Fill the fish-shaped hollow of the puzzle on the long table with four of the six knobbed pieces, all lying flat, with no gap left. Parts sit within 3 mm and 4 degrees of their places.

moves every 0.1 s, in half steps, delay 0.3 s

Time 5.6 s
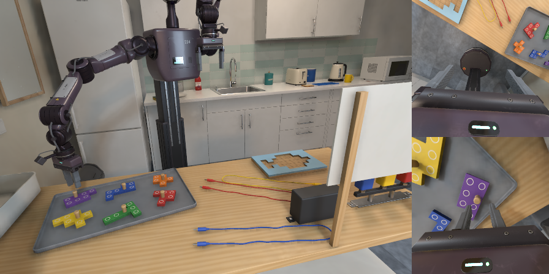C520 R361622449500600500409500541036e363513513 L505519514500600500419500442110e518424594

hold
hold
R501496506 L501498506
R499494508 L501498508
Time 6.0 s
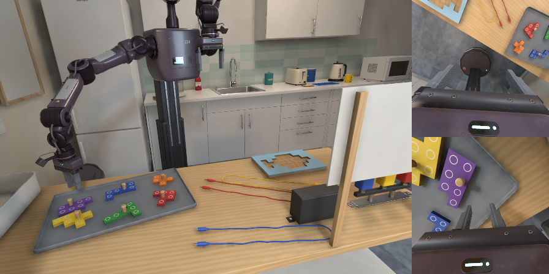C520 R361622449500600500409500541036e363513513 L505518514500600500419500442110e518424594

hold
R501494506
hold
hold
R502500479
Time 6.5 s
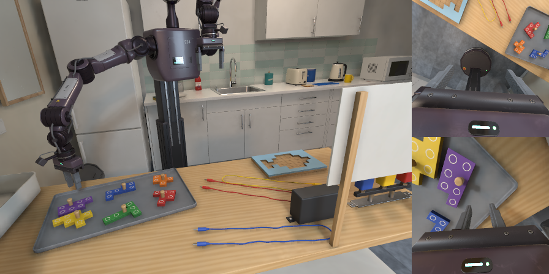C520 R361622450500600500409500541036e362512513 L505518515500600500419500442110e518424595

R505502460
R508500466
R505498481
R502498487
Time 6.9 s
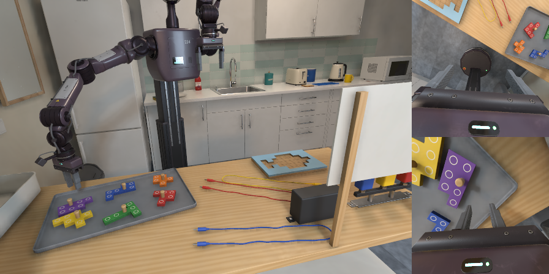C520 R361622446500600500409500541036e367517510 L505518515500600500419500442110e518424595

R503498491
R505500493
R508510501502500500500e563510465
R507506495e582506457
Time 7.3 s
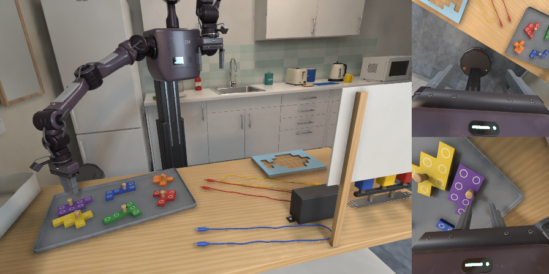C520 R362623441500600500409500541036e375519506 L505518515500600500419500442110e518424595

R501488473496500503500e569500465
R499482472494502503500e541498481
R500492486e523500492
R499512496e516512499
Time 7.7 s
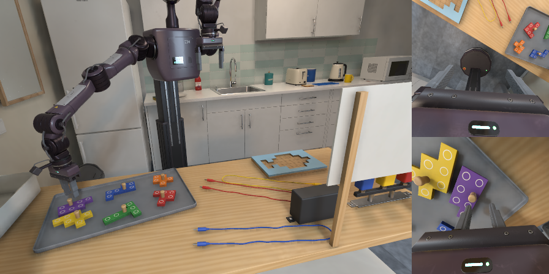C520 R363625438501600501409500541036e388520499 L505519515500600500419500442110e518424595

R500528498e521530506
R502532498e522540512 L501498504
R504528501500498500500
R503522508500498500500
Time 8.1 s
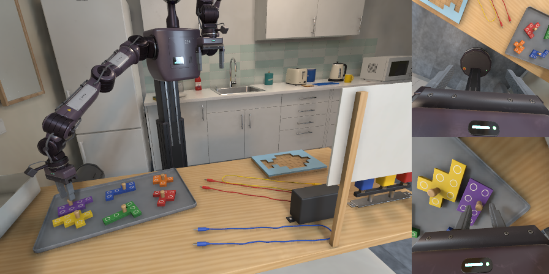C520 R363626433500600499409500542036e392523498 L505518515500600500419500442110e518424595

hold
R502502510500500500464
hold
hold
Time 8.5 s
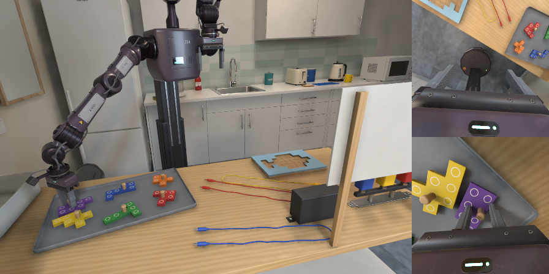C520 R363631432500600500409500541036e394527500 L506518515500600500419500442110e518424595

hold
hold
hold
hold
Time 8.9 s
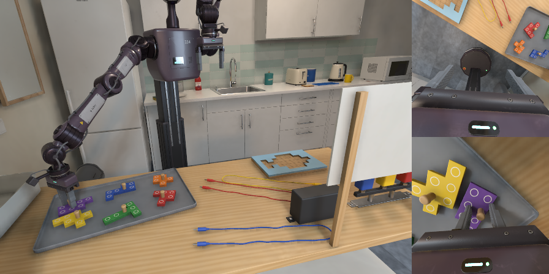C520 R363631432500600500409500541026e394528500 L505518515500600500419500442110e518424595

hold
R497476507e483458483
R502448510e457418475
R525426516500496500500e434402485
R553422525500488500500e423414503
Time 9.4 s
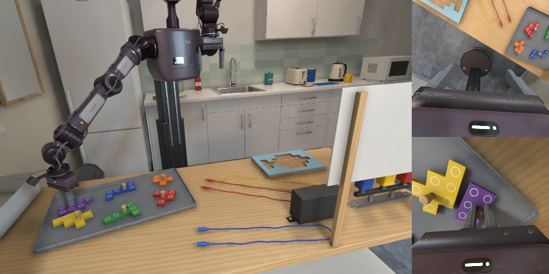C520 R363631432500600500409500541015e392524499 L505518515500600500419500442110e518424595

R579438531500472500500
R596470536500458500500
R606490534502450500500
R607496532502446500500
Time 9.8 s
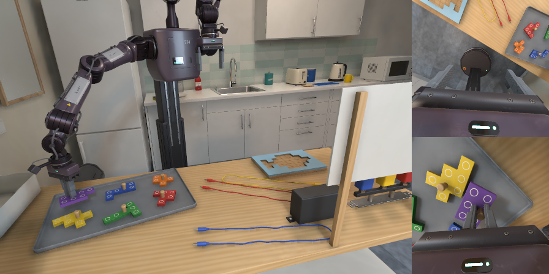C520 R370617434500600499406500535015e375505500 L505518515500600500419500442110e518424595

R605498532500444500500
R604498534500446500500
R604496536500446500500e527498483
R606496536500446498500e533500480
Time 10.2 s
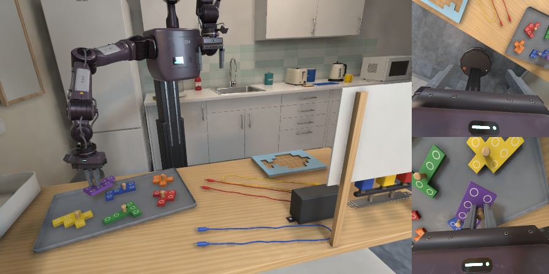C520 R393615441500600500400500496015e375502500 L506518515500600500419500442110e518424595

R604496534500446500500e541502479
R604498534500446500500e547504478
R603498533500446500500e553506476
R604500534500446500500e557508478
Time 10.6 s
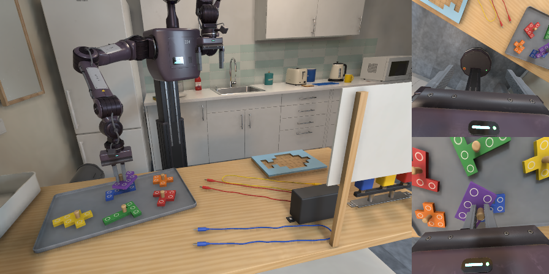C520 R416615449500600500410500456015e380502496 L505518515500600500419500442110e518424595

R606496534500446500500e563506479
R604496534500448500500e571506479
R604496534500448500500e576506482
R604498534500446500500e581506486
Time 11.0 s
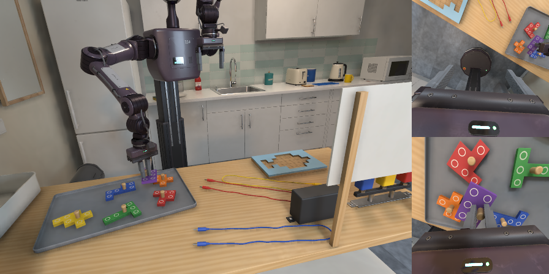C520 R439615455500600500436500423015e392503492 L505518515500600500419500442110e518424595

R604498534500446500500e587506489
R603498533500448498500
R597496532500462498500
R587498531500476500500
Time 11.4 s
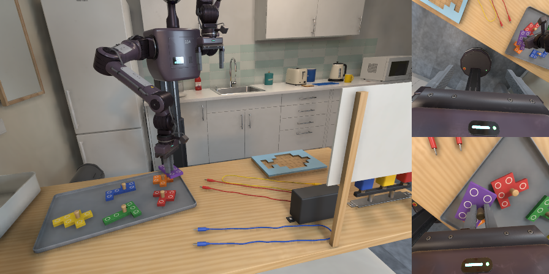C520 R462615462500600500472500404015e409503488 L505518515500600500419500442110e518424595

R570498526500488500500
R552498519
R528496511
hold
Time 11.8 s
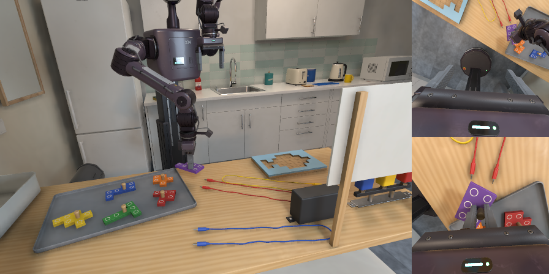C520 R483615469500600500498500400015e425505489 L505518515500600500419500442110e518424595

hold
hold
R500498502
hold
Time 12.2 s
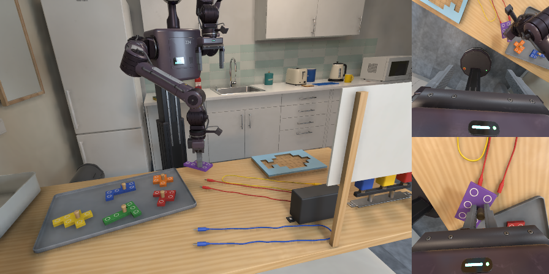C520 R488615470500600500498500400015e427506490 L505518515500600500419500442110e517424595

B501500502
B503499509
B506497521
B510496533
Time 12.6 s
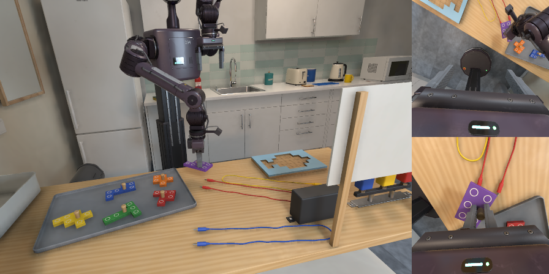C520 R488615470500600500498500400015e428506490 L506518515500600500419500442110e518424595

B514495543
B516494552
B519492560
B521492567
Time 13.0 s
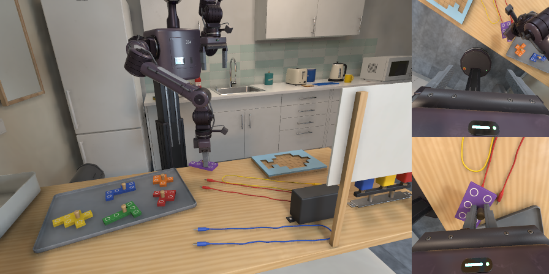C520 R499615470501600500506500400015e440506484 L513518516500600500423500436110e520424597

B522492572
B523492575
B524491577
B524491577
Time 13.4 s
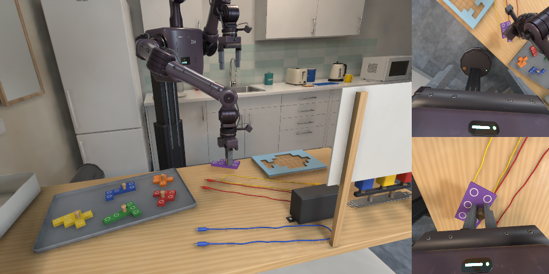C520 R528615473500600500525500403015e468506475 L533518521500600500437500422110e524424602

B524492575
B523492571
B520492566
B518493558
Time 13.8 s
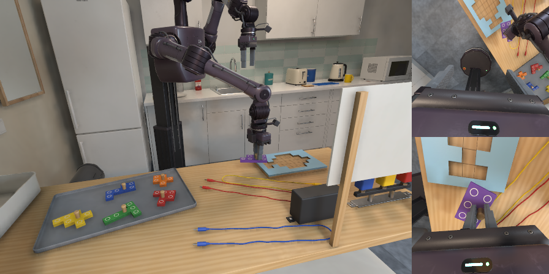C520 R561615484500600500547500412015e503506473 L555518532500600500457500410110e527424609

B515494550
B512495540
B509497530
B506498519
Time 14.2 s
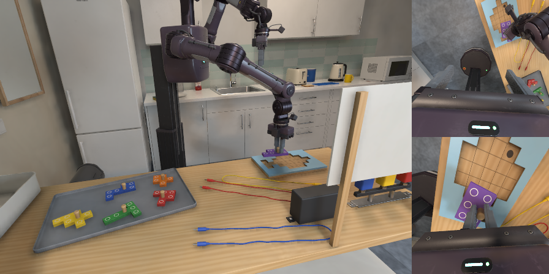C520 R586615499500600500563500422015e529506476 L571518545500600500475500403110e528424615

hold
hold
hold
hold
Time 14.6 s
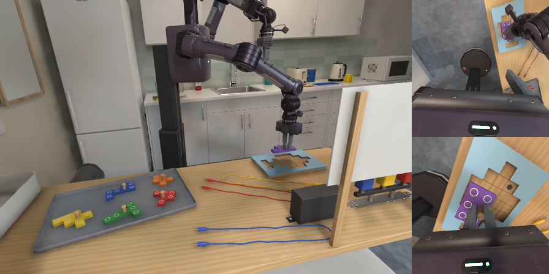C520 R595615507500600500569500428015e538506478 L576518551500600500483500401110e528424617

hold
hold
hold
hold
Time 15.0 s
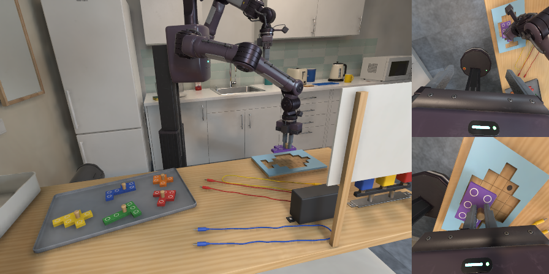C520 R595615507500600500569500427015e538506478 L575518551500600500483500401110e528424616

hold
R501506506500498500500 L496498503
R506518511
R503524508
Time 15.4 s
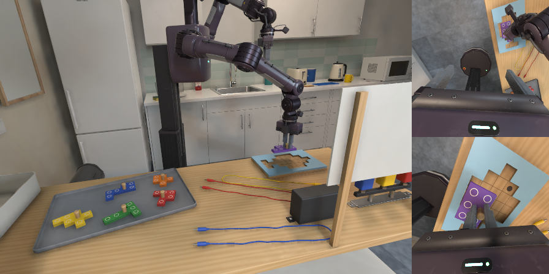C520 R595615507500600500569500427015e538506478 L576518551500600500483500401110e528424616

R499526504
R498526502
R498526500
R496522503
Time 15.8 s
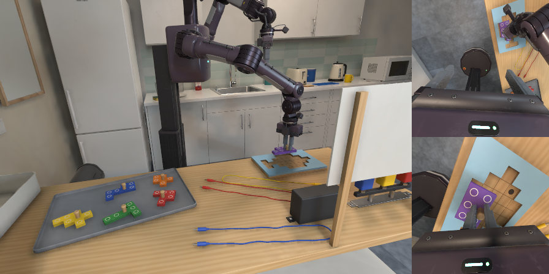C520 R596620508500600500569500428015e539509482 L576518551500600500483500401110e529424616

R496516503
R498512502
R498510502
R496508503
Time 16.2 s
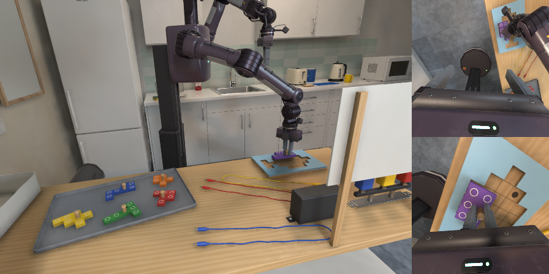C520 R596625508500600501569500428015e540513484 L576518551500600500483500401110e528424616

R495506505
hold
hold
hold
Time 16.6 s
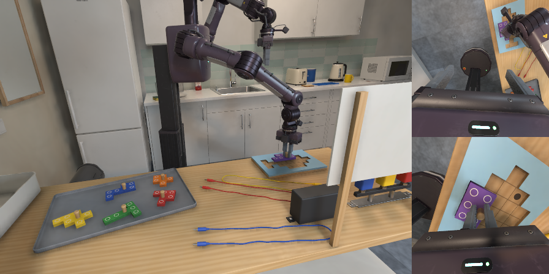C520 R596628508500600500569500428015e540514485 L576518551500600500483500401110e528424616

R496498503500500500521
hold
hold
hold
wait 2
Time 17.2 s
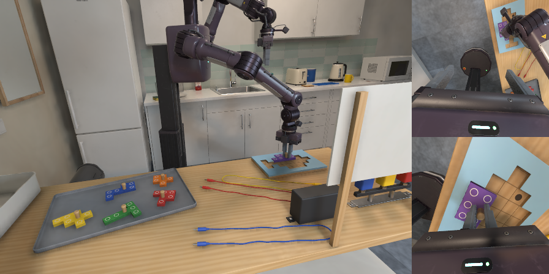C520 R596628508500600500570500428022e540514485 L576518551500600500483500401110e528424616

R498488500
R496468499
R493458495500508500500
R491466494498520500500
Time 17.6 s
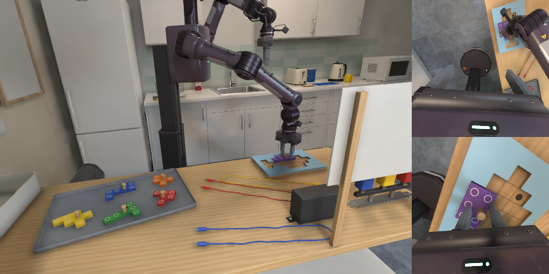C520 R596628508500600501570500428036e540514484 L576518551500600500483500401110e528424616

R491480495498538500500
R493486497500556500500e495504495
R493490497500568500500e495508497
R493492497500572500500e495512497
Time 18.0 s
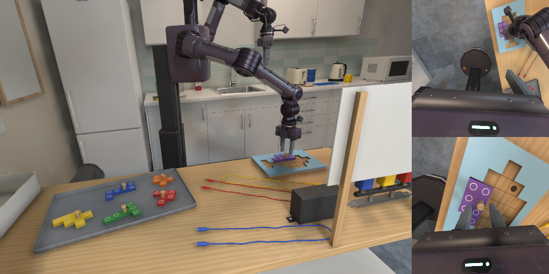C520 R594621507500600500557500418036e538511480 L576518551500600500483500401110e528424616

R494492499500572500500
R493492497500570500500
R491492495500570500500
R491492495500572500500
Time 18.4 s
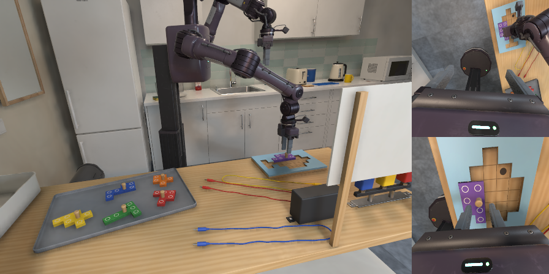C520 R594619506500600500507500400036e535513478 L576518551500600500483500401110e529424616

R491494495500572500500
R493494495500570500500
R491496497500570500500e496508499
R491496497500572500500
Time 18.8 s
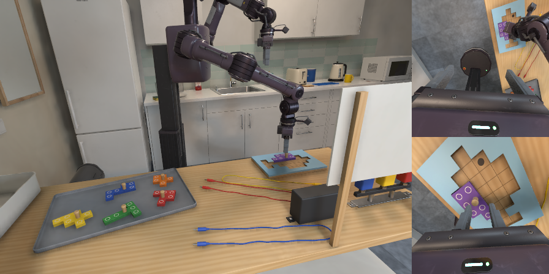C520 R592618504500600500454500411036e532516475 L576518551500600500483500401110e528424616

R488494492500558500500
R483494485500536500500
R483496487500518500500
hold
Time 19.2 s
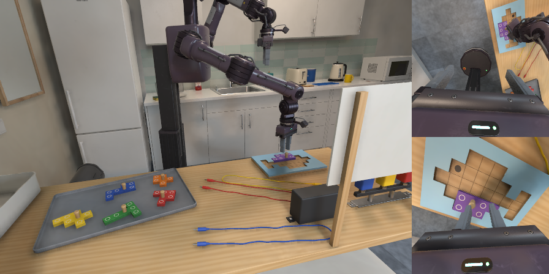C520 R591617503500600500417500444036e530518473 L576518551500600500483500401110e528424616

hold
hold
hold
hold
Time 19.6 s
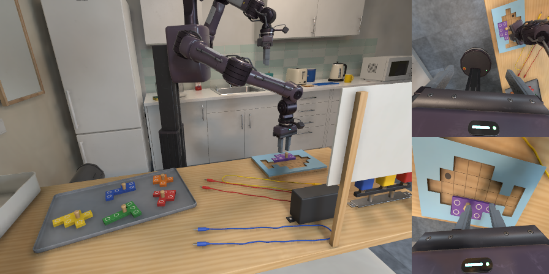C520 R589617501500600500413500451036e528518471 L576518551500600500483500401110e528424616

hold
R498498500
R498500500
hold
hold
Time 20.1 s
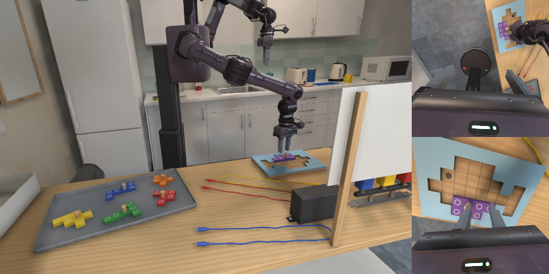C520 R589617501500600500413500451036e528518472 L576518551500600500483500401110e528424616

hold
B498498497
B491494488
B480487476
B470481463
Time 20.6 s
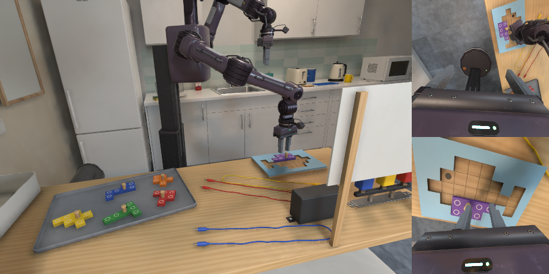C520 R589617501500600500413500451036e527518471 L576518551500600500483500401110e528424616

B461476453
B454472444
B449469438
B446468434
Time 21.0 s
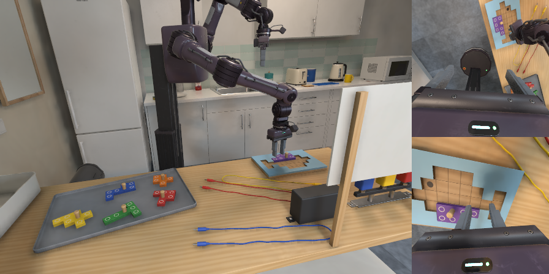C520 R567617484499600500408499461036e502518460 L559518535499600500472500404110e518424605

B445467433
B447468435
B451471440
B456474446
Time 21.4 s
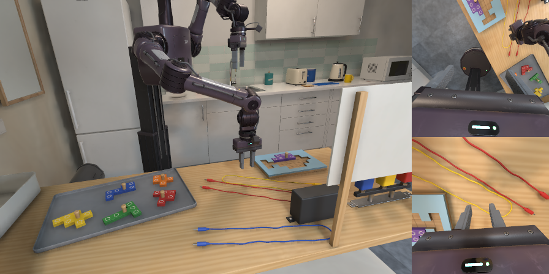C520 R525617460500600500403500477036e452518448 L527518511500600501456500410110e497424586

B463477455
B472482466
B483489478
B493496490
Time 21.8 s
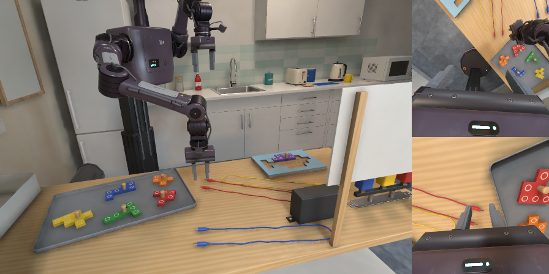C520 R480617444500600500400500495036e409518445 L491518495500600500441500419110e476424574

hold
hold
hold
hold
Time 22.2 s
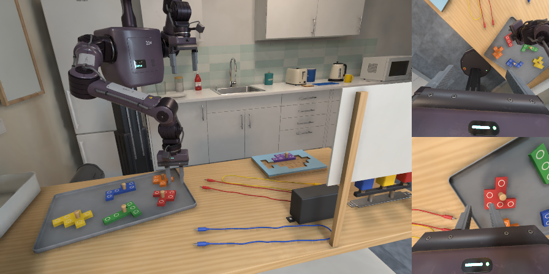C520 R465617441500600500400500500036e399518446 L479518491500600500436500423110e471425571

hold
hold
hold
hold
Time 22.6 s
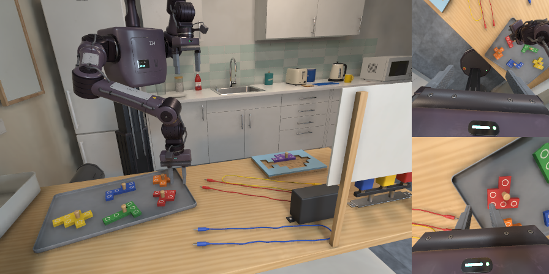C520 R467617441500600500400500500036e398518445 L480518491500600500437500423110e471424571

hold
R473496495
R443496486
R417496476
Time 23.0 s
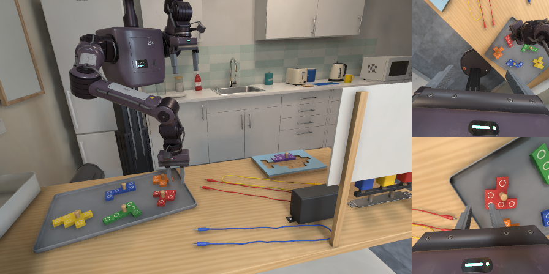C520 R466617441500600500400500500036e399518445 L480518491500600500437500423110e471424571

R404498472
R397498471
R400498473
R400498473
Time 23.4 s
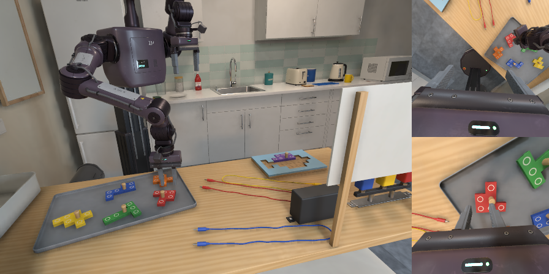C520 R453617436500600500400500500036e383516442 L480518491500600500437500423110e471424571

R399498471e427470503
R397498469
R399498471
R397500471
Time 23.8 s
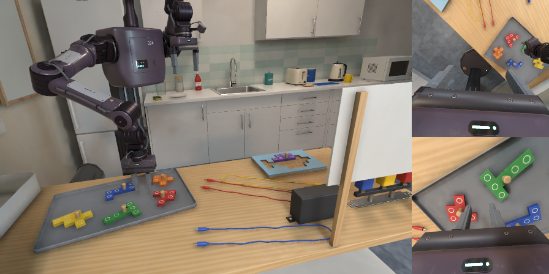C520 R430617430500600500400500500036e364511442 L480518491500600500437500423110e471424571

R397498471
R397498471
R401498471
R408502474
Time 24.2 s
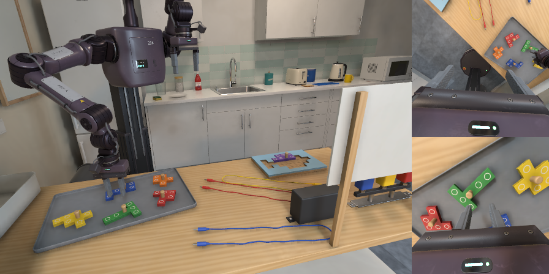C520 R408617422500600500400500500036e349504445 L480518491500600500437500423110e471424571

R419510476
R442522484
R466526492
R486518500
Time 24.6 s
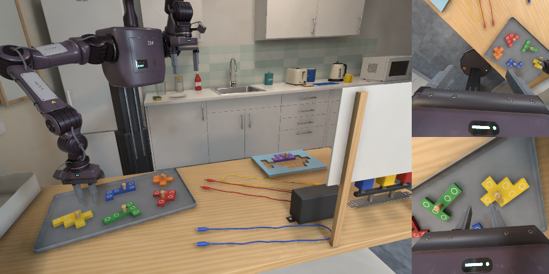C520 R387618416500600500400500500036e341499449 L480518491500600500437500423110e471424571

hold
hold
hold
R500520502
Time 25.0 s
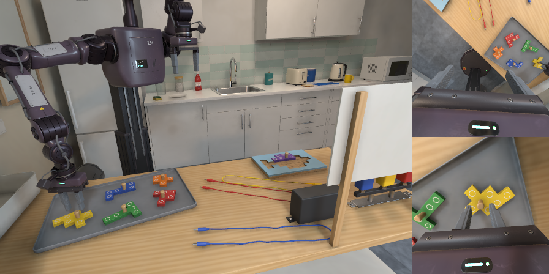C520 R380623414500600501400500500036e341500449 L480518491500600500437500423110e471424571

R500542502
R500542502
R500530502
R501514504
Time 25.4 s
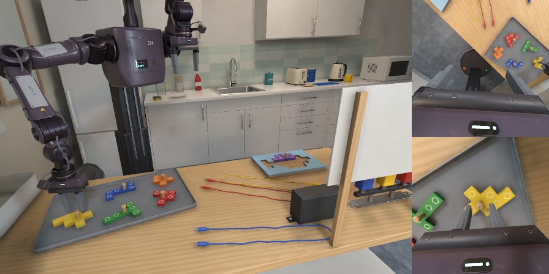C520 R380626414500600500400500500036e343502448 L480518491500600500437500423110e471424571

R499504504
R499504504500500500464
hold
hold
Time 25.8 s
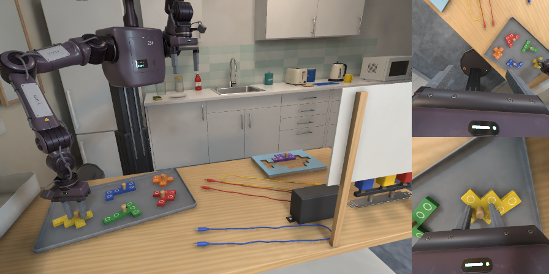C520 R380631414500600500400500500036e345505448 L480518491500600500437500423110e471424571

hold
hold
hold
R500498500
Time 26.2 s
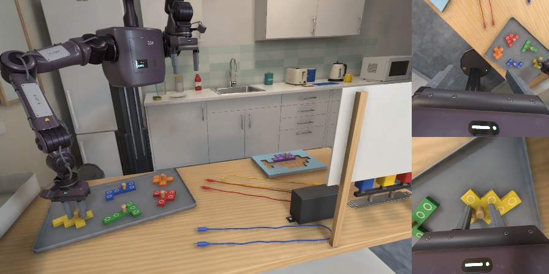C520 R380631413500600500400500500029e344505448 L480518491500600500437500423110e471424571

hold
hold
R500498502500500500510
hold
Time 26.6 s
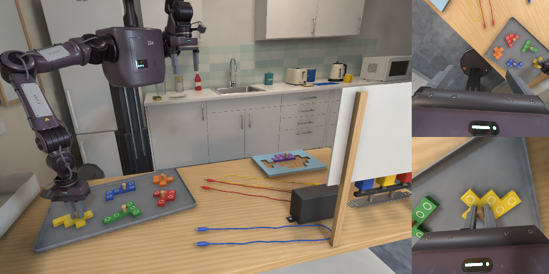C520 R380631413500600500400500500015e344505448 L480518491500600500437500423110e471424571

R501492504500500500493
R501466504500500500492
R505440505498500500475
R527426516498494500500
